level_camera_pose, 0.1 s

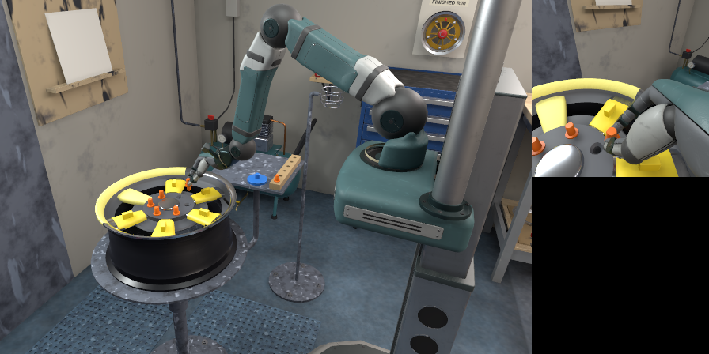R -228 602 1116, -62 76 -18, -28 0 96, 3, tips 16 33 124, 16 57 125, 7 44 64. Base. Camera 698, 1 46 89, 100 -2 0
R443650529438576482472500596003t500500500i500500500m500500500 B500500500

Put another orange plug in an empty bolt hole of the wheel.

R439652528438576480470500595000t501505499i501495498
